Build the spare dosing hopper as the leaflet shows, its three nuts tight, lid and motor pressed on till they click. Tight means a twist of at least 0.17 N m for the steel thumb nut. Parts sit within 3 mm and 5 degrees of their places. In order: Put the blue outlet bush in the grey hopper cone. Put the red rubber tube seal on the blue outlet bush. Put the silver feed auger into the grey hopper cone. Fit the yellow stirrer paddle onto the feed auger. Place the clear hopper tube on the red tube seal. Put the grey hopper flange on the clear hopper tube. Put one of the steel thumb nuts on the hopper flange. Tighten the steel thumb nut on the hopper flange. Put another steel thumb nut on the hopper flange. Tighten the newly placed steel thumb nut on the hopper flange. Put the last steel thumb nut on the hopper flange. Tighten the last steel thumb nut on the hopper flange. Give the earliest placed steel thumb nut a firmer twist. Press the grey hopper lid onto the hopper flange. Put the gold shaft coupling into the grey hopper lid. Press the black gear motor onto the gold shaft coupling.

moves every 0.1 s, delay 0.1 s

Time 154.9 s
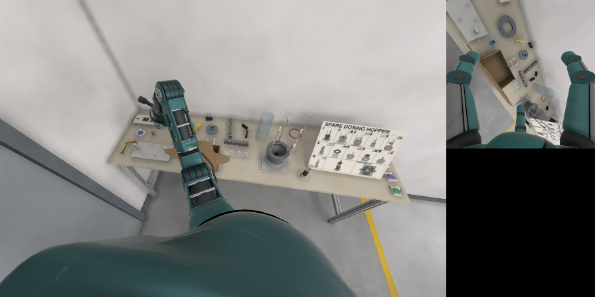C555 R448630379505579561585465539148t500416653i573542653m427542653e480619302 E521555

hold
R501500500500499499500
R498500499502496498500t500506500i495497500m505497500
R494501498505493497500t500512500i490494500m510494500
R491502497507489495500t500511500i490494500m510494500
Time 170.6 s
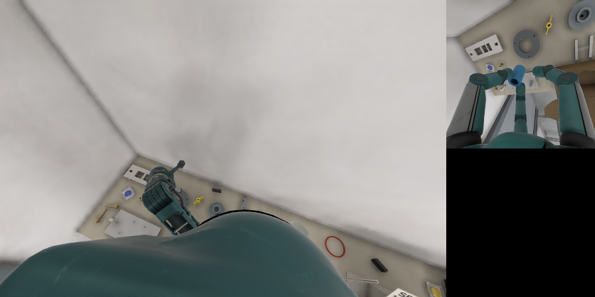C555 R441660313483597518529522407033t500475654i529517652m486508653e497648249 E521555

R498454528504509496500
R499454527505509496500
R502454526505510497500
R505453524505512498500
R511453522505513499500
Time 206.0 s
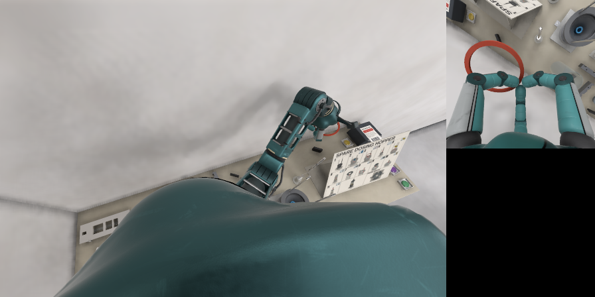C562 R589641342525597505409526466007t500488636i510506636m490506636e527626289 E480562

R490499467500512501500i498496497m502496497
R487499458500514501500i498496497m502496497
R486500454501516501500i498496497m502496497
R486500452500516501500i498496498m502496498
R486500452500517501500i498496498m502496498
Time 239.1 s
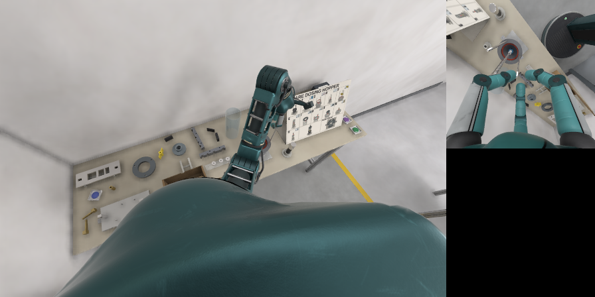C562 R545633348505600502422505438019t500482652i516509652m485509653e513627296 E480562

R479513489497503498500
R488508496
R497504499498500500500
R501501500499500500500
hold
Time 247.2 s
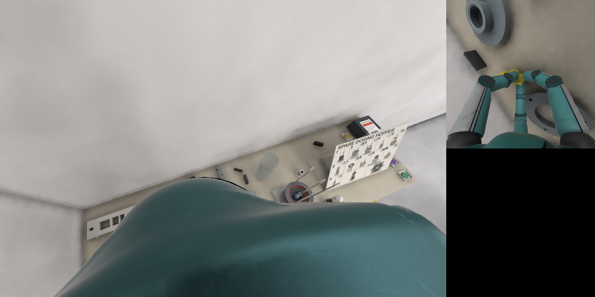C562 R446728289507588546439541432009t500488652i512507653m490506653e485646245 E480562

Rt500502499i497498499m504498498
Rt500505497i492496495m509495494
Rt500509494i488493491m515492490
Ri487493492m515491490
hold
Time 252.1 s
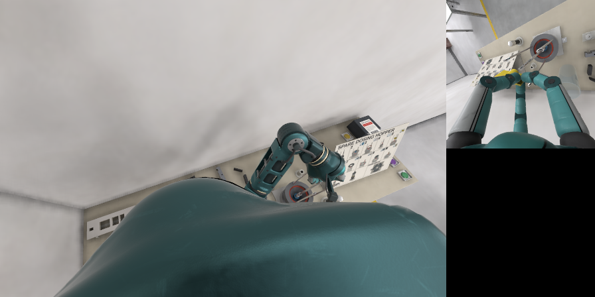C562 R583636295547588499425540552003t500491651i509505651m491505652e515640269 E480562

Rt499505498i488498494
Rt499505498i488498494
R500500500t499505498i488498494
R499500500500501501500t499505497i488498494
R500500500500502501500t499505497i488498494
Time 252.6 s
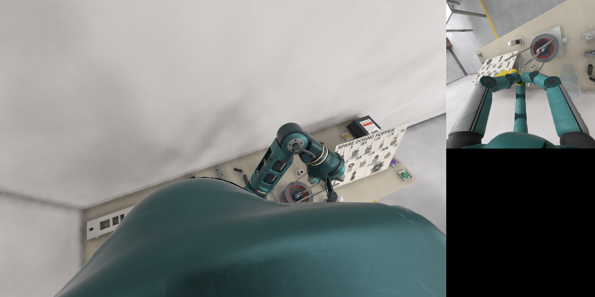C562 R583636295547588499425540552003t500491651i509505651m491505652e514640269 E480562

R500500500500502501500t499505497i488499494
R500500500500502501500t499505498i488499494
R500500500500502501500t499505498i488499494
R500499500500502501500t499505498i488499494
Rt499505498i488499495
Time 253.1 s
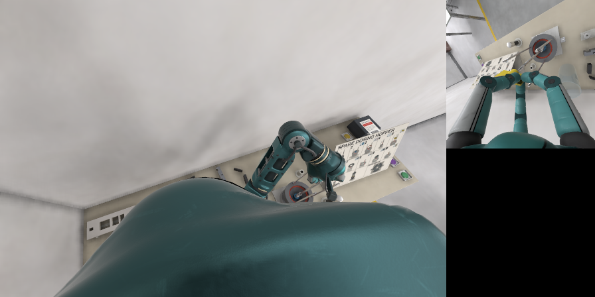C562 R582636295545589498426539555003t500491651i509505651m491505652e515640270 E480562

R500500500500502501500t499505498i488499495
R500501500500502501500t499505497i488499494
R500500500500502501500t499505497i488499494
R499500500t499505497i488499494
R499500500500502501500t499505498i488499495
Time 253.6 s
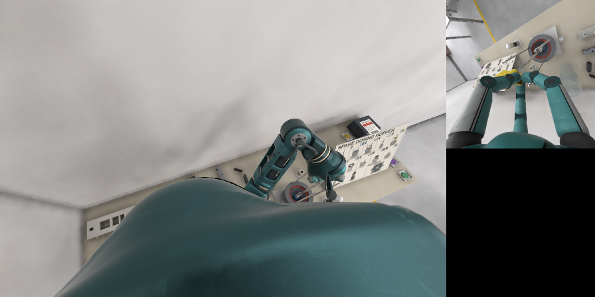C562 R582636295543590496427538557003t500491651i509505651m491505652e516639272 E480562

Rt499505498i488499495
R500500500500502501500t499505498i488499495
Rt499505498i488499495
R500502500500501500500t499505498i488499495
R500504500500501500500t499505498i488499495
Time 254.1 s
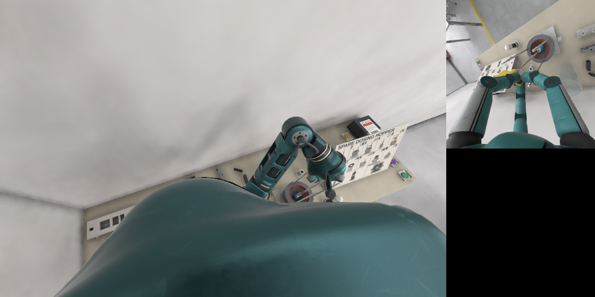C562 R582636295542591495428536559003t500491651i509505651m491505652e517638273 E480562

R500505500t499505497i488499494
R500505500t499505497i488500494
R500505500t499504497i488500494
R499506500t499504498i488500495
R499506500t499505498i488500495
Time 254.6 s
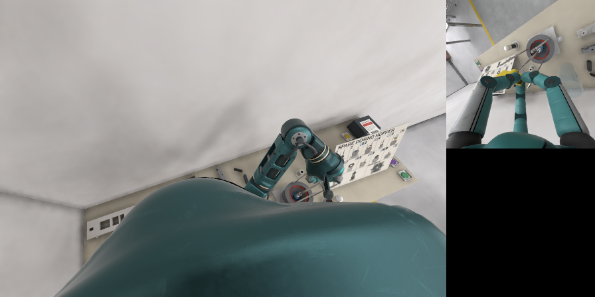C562 R582639295542591495429536560003t500491651i509505651m491505652e516639271 E480562

R500506500t499505498i488500495m517491489
R500506500t499505498i488500495
R500506500t499505498i488500495
R500505500t499505498i488500495
R500505500t499505498i488500495m517491489
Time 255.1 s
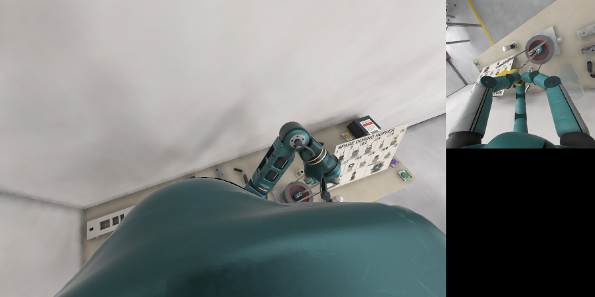C562 R582642295542591495429536560003t500491651i509505651m491505652e515640270 E480562

R500504500t499505498i488500495m517491489
Rt499505498i488500495m517491489
Rt499505497i488500495m517491489
Rt499505497i488500495m517491489
Rt499505497i488500495m517491489
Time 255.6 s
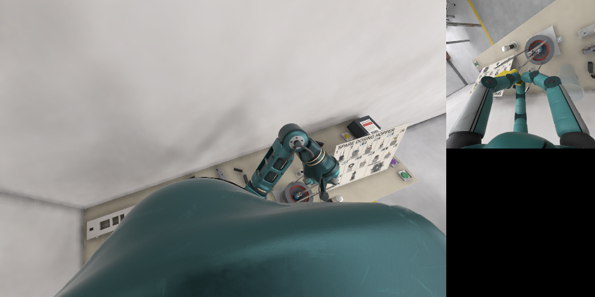C562 R582644295542591495429536560003t500491652i509505651m491505652e514640269 E480562

R499506500t499505498i488500495m517491489
R499516500t499505498i488500495m517491489
R499526500t499505498i488500495m517491489
R499532499t499505498i488500495m517491489
R499535500t499505497i488500495m517491489
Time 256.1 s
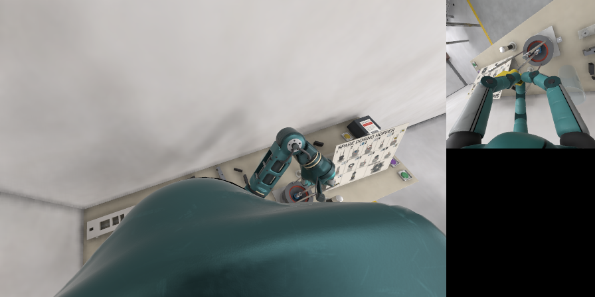C562 R582650295542591495429536560003t500491652i509505651m491505652e512642266 E480562

R500535500t499505497i488500495m517491489
R500535500t499505497i488500495m517491489
R500535500501500500500t499505498i488500495m517491489
R499535500t499505498i488500495m517491489
R500535500t499505498i488500495m517491489
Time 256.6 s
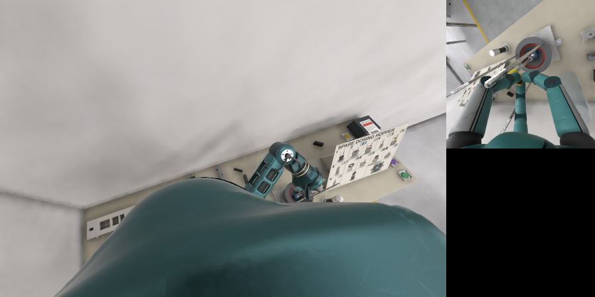C562 R582668295542591495429536560003t500491651i509505651m491505652e507644259 E480562

R500535500t499505498i488500495m517491489
R500535500t499505497i488500495m517491489
R499531500t499505497i488500495m517491489
R499525500t499505497i488500495m517491489
R500518500t499505498i488500495m517491489
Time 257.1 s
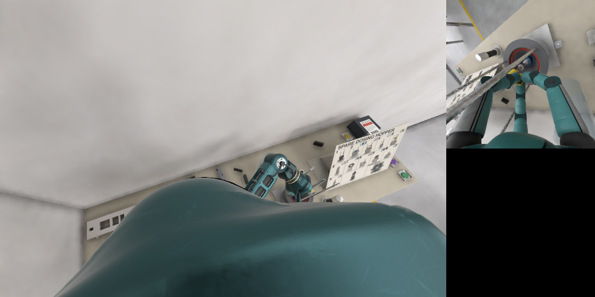C562 R582687295542591495429536560003t500491651i509505651m491505652e504645256 E480562

R500513500t499505498i488500495m517491489
R500508500t499505498i488500495m517491489
Rt499505498i488500495m517491489
Rt499505497i488500495m517491489
Rt499505497i488500495m517491489
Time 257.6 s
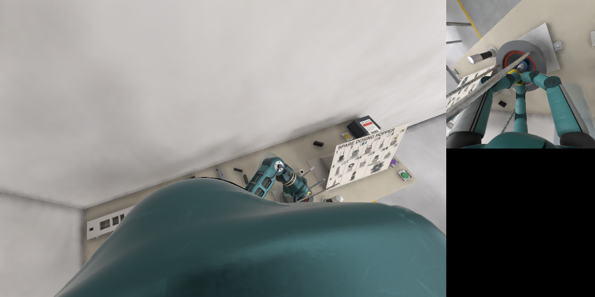C562 R582693295542591495429536560003t500491652i509505651m491505652e504645256 E480562

Rt499505497i488499495m518491489
Rt499502499i494500498m509495495
Rt500500501i500500501m501500500
Rt500499500i501500500m499500500
Rt500499500i501501500m499501500
Rt500498499i502501499m499501499
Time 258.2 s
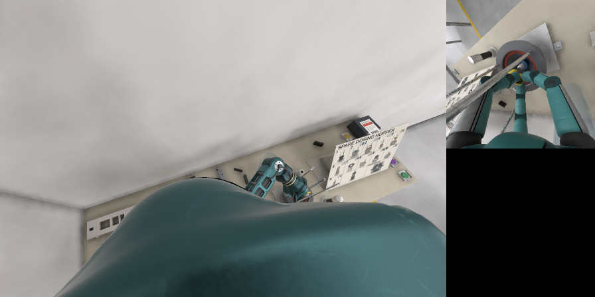C562 R582693295542591495429536560007t500490652i510506652m489506653e504645256 E480562

Rt500497500i502501499
Rt500498500
Rt500498500m499501500
Rt500498500i501500501
Rt500498501
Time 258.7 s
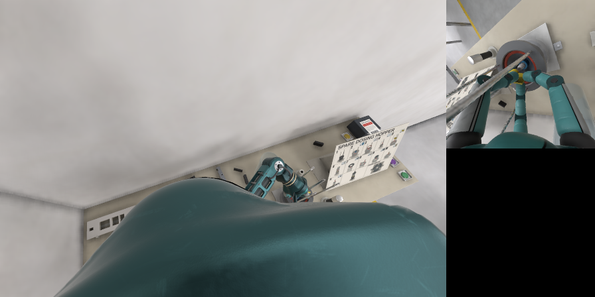C562 R582693295542591495429536560011t500487652i512507651m488507652e504645256 E480562

hold
Ri501500501
hold
R499500500t500494500i505503500m495503500
R497501499t500490500i508505500m491505500
R497501499
hold
Rt500499500
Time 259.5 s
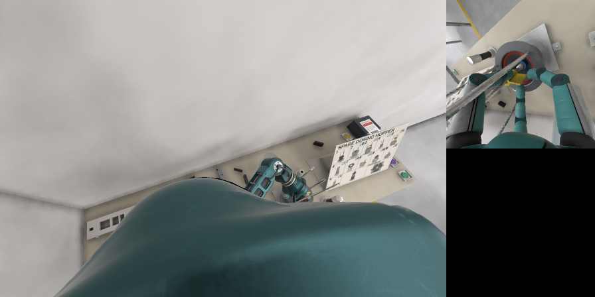C562 R581693295542591495429536560031t500476653i520512653m480512652e504645256 E480562

hold
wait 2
Rm510494500
hold
Rm511494499
Rm511493497
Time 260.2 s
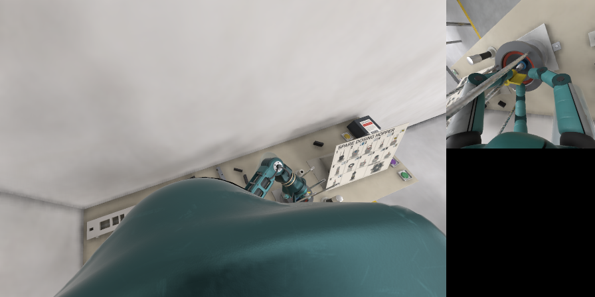C562 R581693295542591495429536560027t500475653i521512653m486508653e504645256 E480562

hold
hold
hold
hold
hold
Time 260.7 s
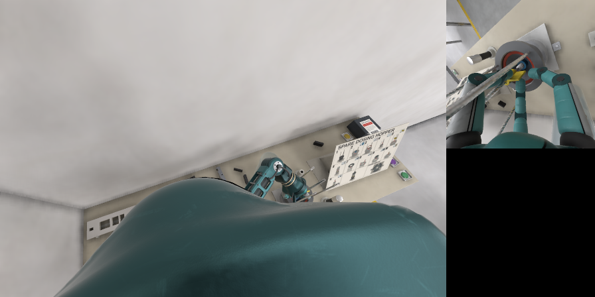C562 R581693295542591495429536560020t500475653i521512653m496502650e504645256 E480562

hold
Rm503498497
hold
hold
hold
hold
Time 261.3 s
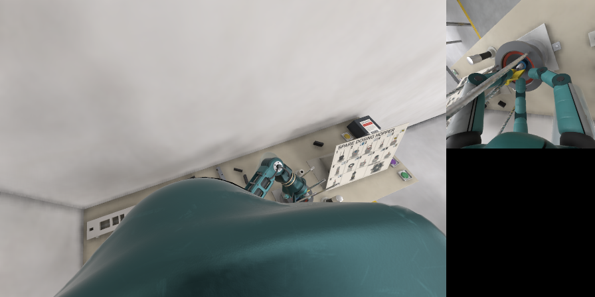C562 R581693295542591495429536560017t500475653i521512653m499501647e504645256 E480562

hold
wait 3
R498489500t500498500i502501500m478513505
R496478502t500493500i507504500m473515505
R490474504t500487500i511506500m473516504
R484475506t500484500i514508500m479512501
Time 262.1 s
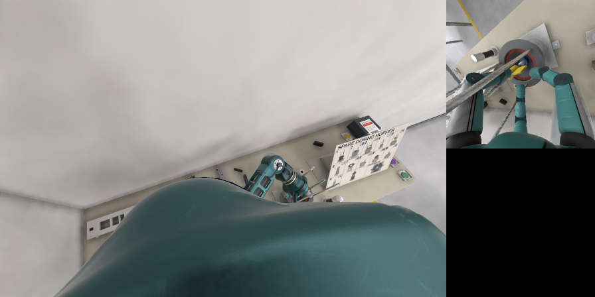C562 R580687295542591496429536560039t500470653i525515653m479512652e503645256 E480562

R481475508t500483500i515509500m482510500
R481475508t500483500i516509500m484510500
R481475508t500483500i516509500m484509500
R481477509500499501500t500484500i515509500m485508500
R483484513499496504500
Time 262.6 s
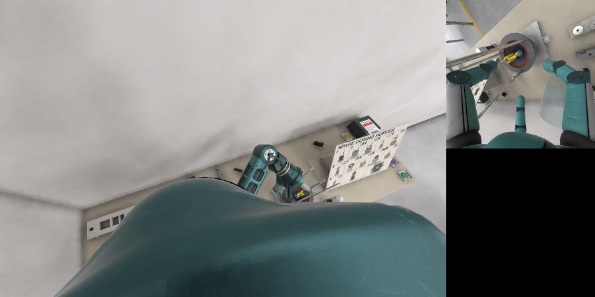C562 R570674299542591496429536560096t500443653i548528653m452528653e502645256 E480562

R486492518499493507500i505503499
R488499523498490510500
R488503527498487511500
R489504529498486512500
R490504530499486512500
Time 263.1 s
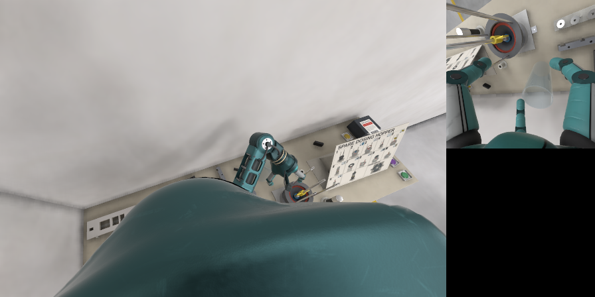C562 R562672310529596499415526546112t500436653i556532652m445532653e504644262 E480562

R491504529499486512500
R491504529499486512500
R491503528499487511500
R492503525499488510500
R494502520500490508500
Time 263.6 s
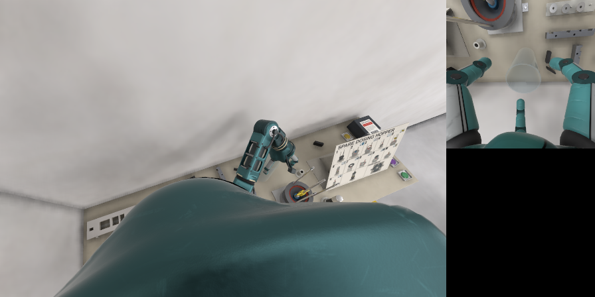C562 R557674326508600500403508523112t500435653i556532652m444532653e508641272 E480562

R496501514500493506500
R498501507500496504500
hold
hold
hold
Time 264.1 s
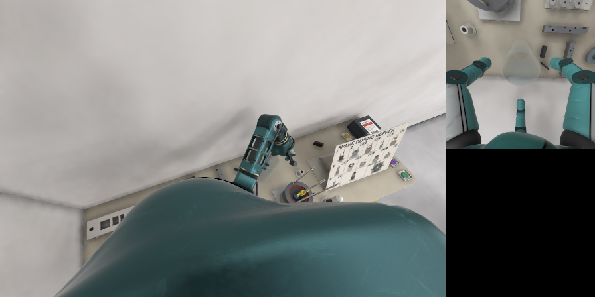C562 R555675331500600500401500513112t500435653i556532652m444532653e510638277 E480562

R500509500
R499519501
R499525500
R500526500
R500524500
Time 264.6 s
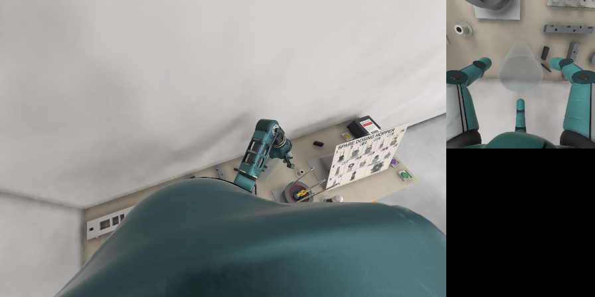C562 R555683331500600500401500514112t500435653i556532652m444532653e510639275 E480562

R500519500500501499500
R500511500
hold
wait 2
Rt500506500i495497500m504498500
hold
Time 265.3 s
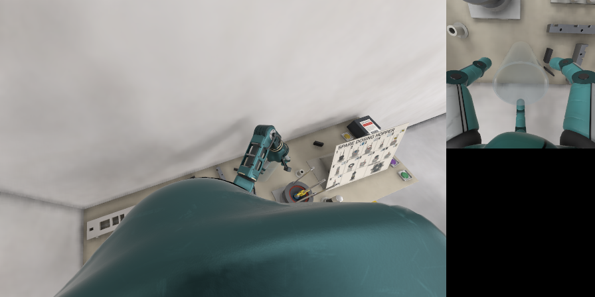C562 R555689331500600500401500514112t500435653i556532652m444532653e509640274 E480562

Ri495497500m504498500
Ri495497500m504498500
Ri495497500m504498500
Rt500502500i495497500m504498500
Rt500503500i495497500m504498500
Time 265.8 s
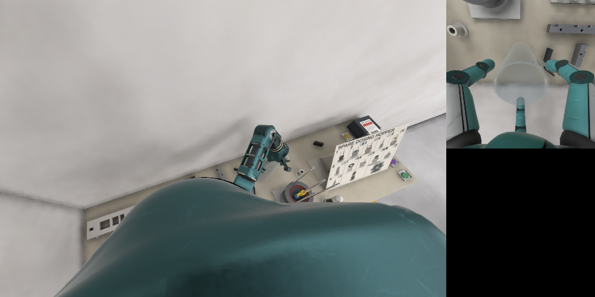C562 R555689331500600500401500514098t500441653i548528652m450529653e509640274 E480562

Rt500504500i495497500m504498500
Ri496497500m504498500
Rt500504500i501500500m504498500
Rt500504500m500500499
Rt500504500m499500500
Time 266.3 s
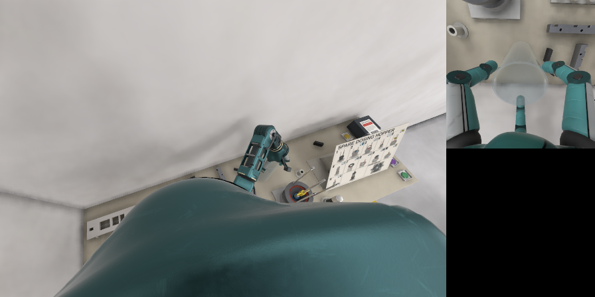C562 R555689331500600500401500514088t500447653i545526652m455526653e509640274 E480562

Rt500505500
Rt500502499i496498500m504498500
Rt500507499i489494499m511493499
Rt500512498i483490497m518490497
Rt500514498i482490497m518489497
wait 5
R500488500
R503476502501500500500
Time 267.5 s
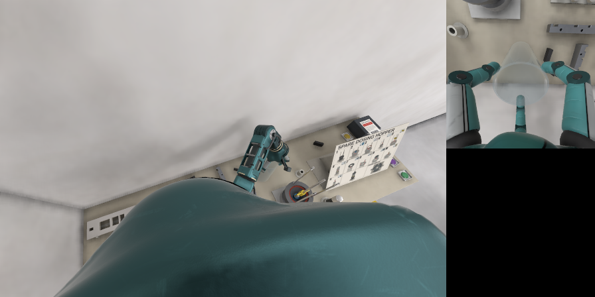C562 R555689331500600500401500514084t500451652i543525652m456526652e509640274 E480562

R510466507501501499500
R518461511501502499500
R523457515501502498500
R526456517502502498500
R527456517503502497500
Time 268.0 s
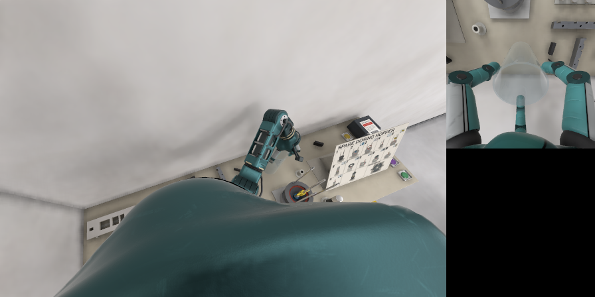C562 R563670336503600502401502517084t500451652i543525652m456526652e514635281 E480562

R527456516503502497500
R528456516504502496500
R529457515504501496500
R529458515505501496500
R528457515506501495500
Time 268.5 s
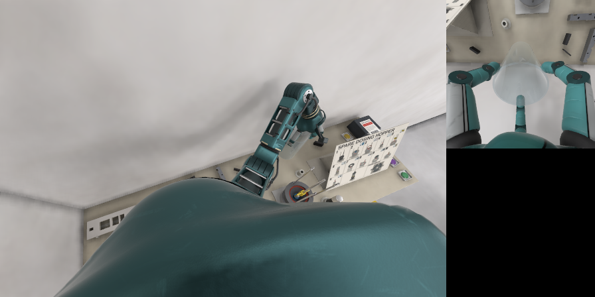C562 R578647345509599508402507520084t500451652i543525652m456526652e524624293 E480562

R527456515506501494500i483489497m517489497
R526456515506501494500i483489497m517489497
R522456516506500495500i483489497m517489497
R517458516505500495500i483489497m517489497
R510465514504500496500i483489497m517489497
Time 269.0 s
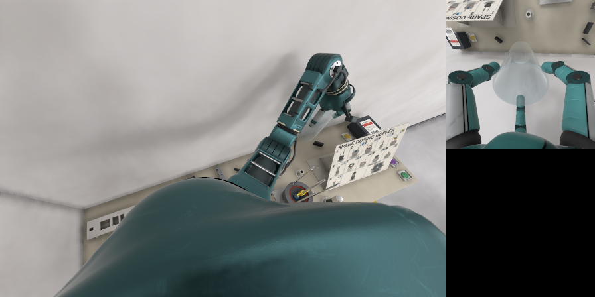C562 R592624354518597518403513522084t500451652i543525652m456526652e533611302 E480562

R504476511502500497500i484489497m517489497
R501487506i484489497m517489497
R500494502i484489497m517489497
Ri484488497m517489497
Ri484488497m517489497
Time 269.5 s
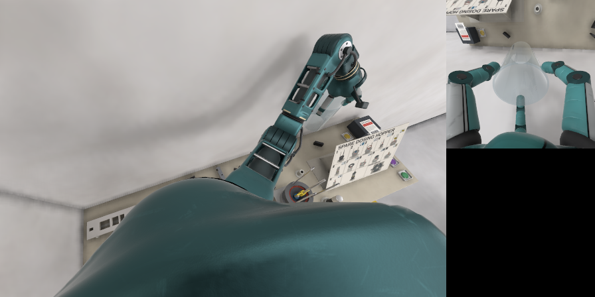C562 R594616358521596521404516523084t500451652i543525652m456526652e536603306 E480562

Ri484488497m517489497
R499500500i484488497m517489497 B494500500
Ri484488497m517489497 B485500500
Ri484488497m517489497 B474500501
R502497494501500500500i484488497m517489497 B464500502
Ri484488497m517489497 B454500503
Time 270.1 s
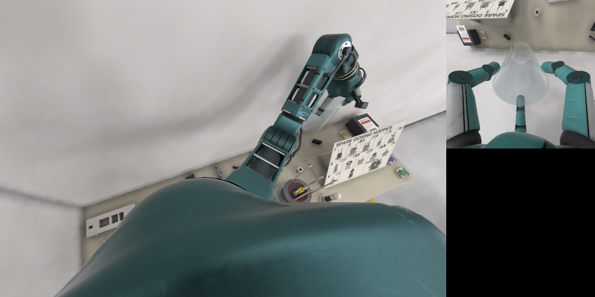C562 R594616357521596520404517523084t500451652i543525652m456526652e536603304 E480562

Ri484488497m517488497 B446500502
Ri484488497m517488497 B439500502
Ri484488497m517488497 B434500501
Ri484488497m517488497 B432499501
Ri484488497m517488497 B431500501
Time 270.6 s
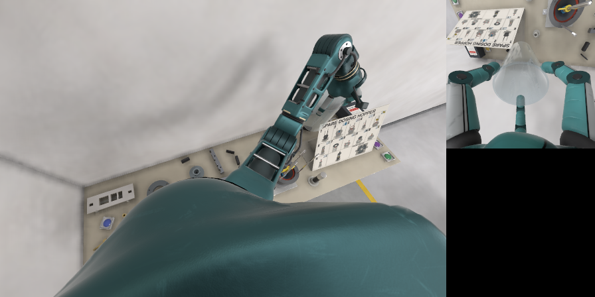C562 R594616357521596521404516523084t500451652i543525652m456526652e536604305 E480562

Ri484488497m517488497 B432500499
Ri484488497m517488497 B434500499
Ri484488497m517488497 B438500500
Ri484488497m517488497 B445500500
Ri484487497m517488497 B453500500
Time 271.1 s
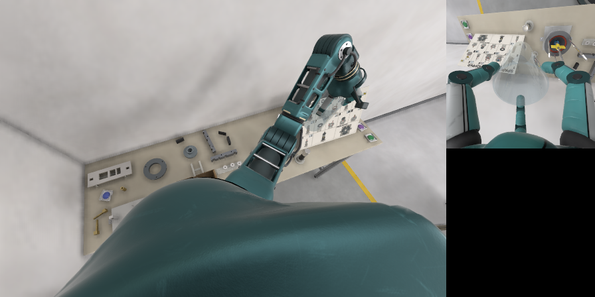C562 R594616358521595521404516523084t500451652i543525652m456526652e535604306 E480562

Ri484487497m517488497 B462500500
Ri484487497m517488497 B472500500
Ri484487497m517488497 B483500500
Ri484487497m517488497 B493500500
Ri484487497m517488497
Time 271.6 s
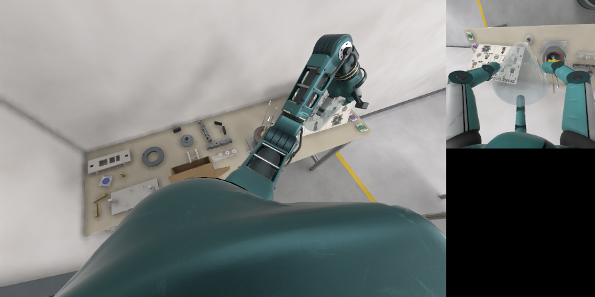C562 R594616358521595521404516523084t500451652i543525652m456526652e535604307 E480562

Ri484487497m517488497
Ri484487497m517488497
Ri484487497m517488497
Ri484487497m517488497
Ri484487496m517488497
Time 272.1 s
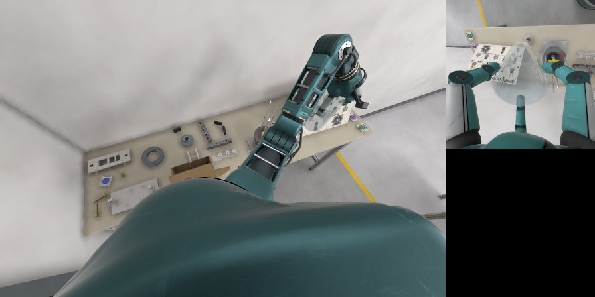C562 R594616357521596521404516523084t500451652i543525652m456526652e536604305 E480562

Ri484487496m517488497
Ri485487497m517488497
Ri485487497m517488497
Ri485487497m517488497
R499495502499499501500i485487497m517488497
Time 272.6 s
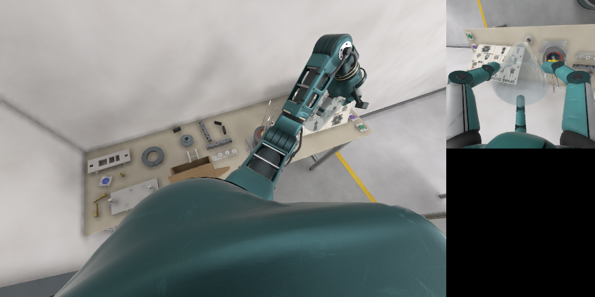C562 R594616357521596521404516523084t500451652i543525652m456526652e536604306 E480562

R497490506496498503500i485487497m516488497
R493483512493496506500i485487497m516488497
R489477517490495508500i485487497m516487497
R485470518490492508500i485486497m516487497
R481466517490489507500i485486497m516487497
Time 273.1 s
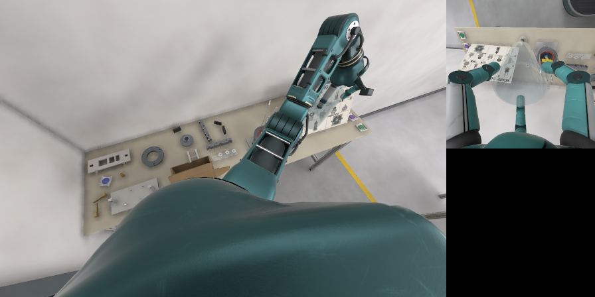C562 R591610362513598512402510516084t500451652i543525652m456526652e537592312 E480562

R476469517492487506500i485486497m516487497
R470475519494486505500i485486497m516487497
R465482520496485504500i485486497m516487497
R461486521497484503500i485486497m516487497
R461493519499484502500i485486497m516487497
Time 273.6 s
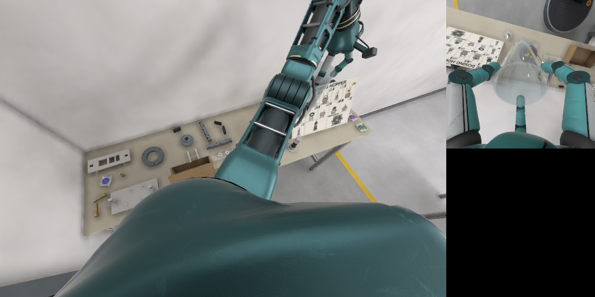C562 R577596372501600499400501492084t500451652i543525652m456526652e533572320 E480562

R464500515500484501500i485486497m516487497
R471505508501487500500i485486496m516487497
R479505503502491500500i485486496m516487497
R488504500502495500500i485486497m516487497
R495501499i485486497m516487497
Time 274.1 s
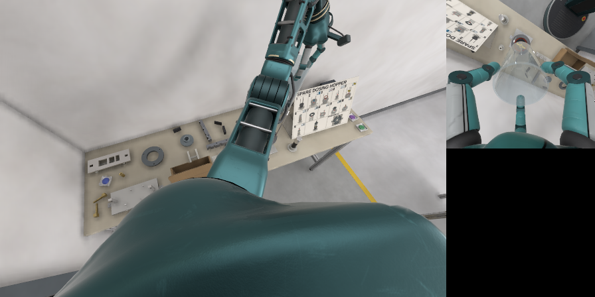C562 R560596378500600499405500468084t500451652i543525652m456526652e525577323 E480562

R499499499500499500500i485486497m516487497
Ri485486497m516487497
R500500500i485486497m516487497
R500504500i485486496m516487497
R500512500i485486496m516487497
